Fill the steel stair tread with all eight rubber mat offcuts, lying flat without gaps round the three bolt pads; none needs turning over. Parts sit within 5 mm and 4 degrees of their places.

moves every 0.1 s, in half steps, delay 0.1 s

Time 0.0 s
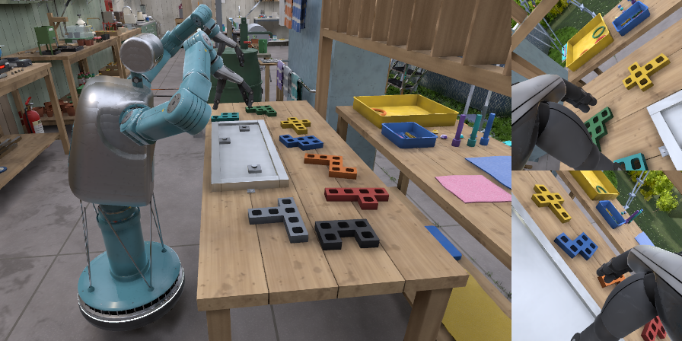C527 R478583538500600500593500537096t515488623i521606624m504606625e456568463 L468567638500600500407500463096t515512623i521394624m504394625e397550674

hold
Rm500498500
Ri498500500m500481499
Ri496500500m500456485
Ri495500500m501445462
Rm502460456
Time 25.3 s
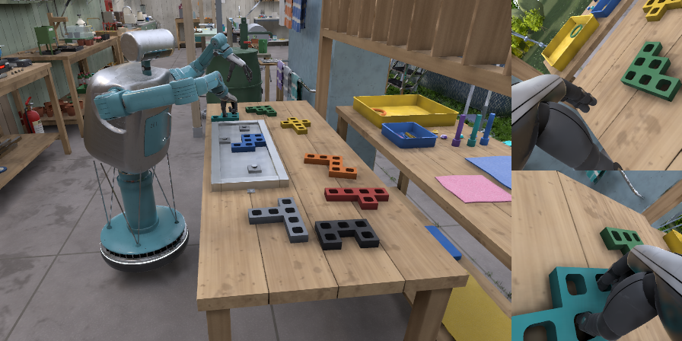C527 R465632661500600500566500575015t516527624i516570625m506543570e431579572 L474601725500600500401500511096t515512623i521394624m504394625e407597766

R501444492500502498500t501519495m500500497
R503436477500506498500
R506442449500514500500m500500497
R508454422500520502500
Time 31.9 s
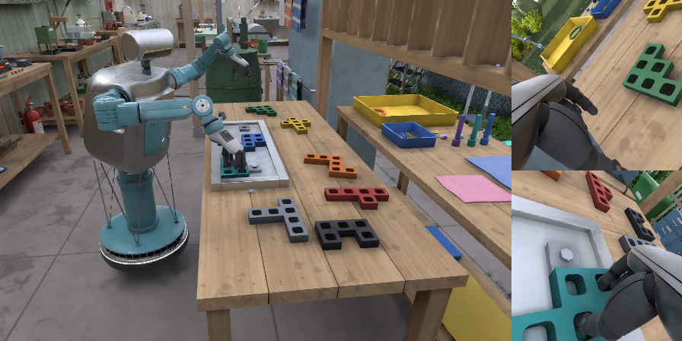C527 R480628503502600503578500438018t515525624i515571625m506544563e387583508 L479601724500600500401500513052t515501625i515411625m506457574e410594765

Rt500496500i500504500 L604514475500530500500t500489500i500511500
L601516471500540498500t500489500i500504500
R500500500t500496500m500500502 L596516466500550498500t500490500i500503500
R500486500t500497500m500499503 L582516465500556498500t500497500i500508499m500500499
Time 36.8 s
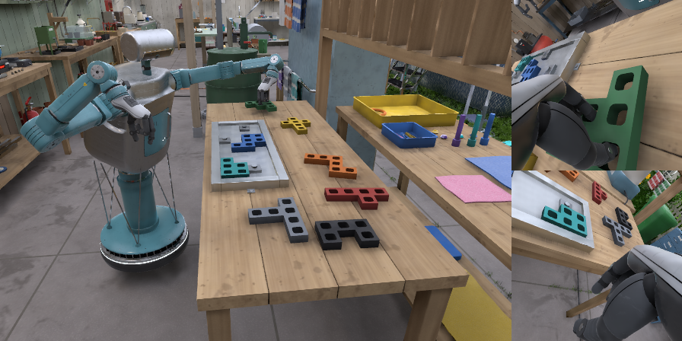C527 R410601504500600500590500456025t515519624i515575626m506543574e331597505 L506624692500600500550500587016t515474624i515431625m506457568e456588729

L457460419500458500500t501483496i502517496m500500497e473486540
L452474405498450500500t501481495i502519495m500500497e474496537
L449486400498446500500t502479494i503520494m500499498e476494531
L447494396498446500500t502480494e484490518
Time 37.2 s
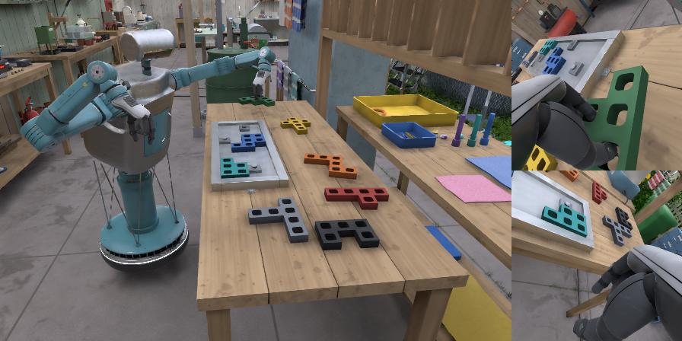C527 R410601504500600500590500456025t515519624i515575626m506543574e331597505 L497615673500600501518499598015t515474624i515431625m506456564e450584737

L447498396498446500500m500499499e495488505
L447500396498446500500e501482494
L449500396498446500500e509470479
L447496396498446500500e517458460
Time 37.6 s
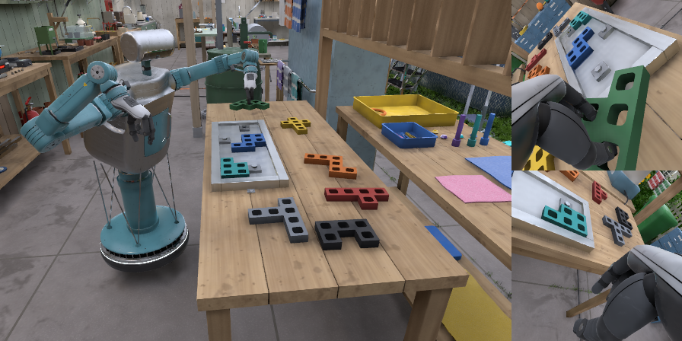C527 R410601504500600500590500456025t515519624i515575626m506543574e331597505 L488615654500600501483499599015t515474624i516431625m506455563e450582737

L447498396498444500500e523450443
L449498396498444498500
L451504397498446498500
L452510403498450500500
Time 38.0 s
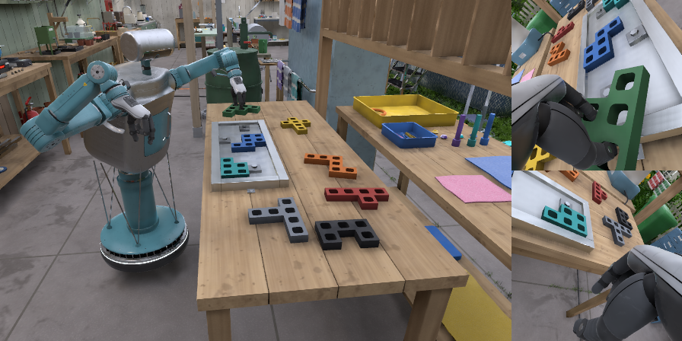C527 R409601504500600500590500456025t515519624i515575626m506543574e331597505 L476615632500600501446499584015t515474624i516431625m506455563e454571724

L458518421498458500500
L473524445498470500500e509480424
L486522470498482500500
L495510489
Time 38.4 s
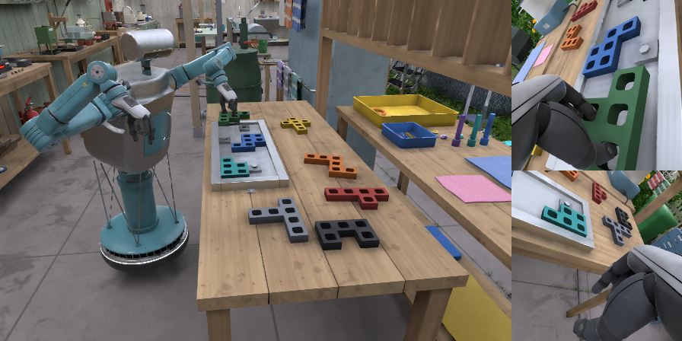C527 R409601504500600500590500456025t515519624i515575626m506543574e331597505 L468618615500600501423500564015t515474624i516431625m506455563e458564704

hold
hold
hold
L500506502498498498500
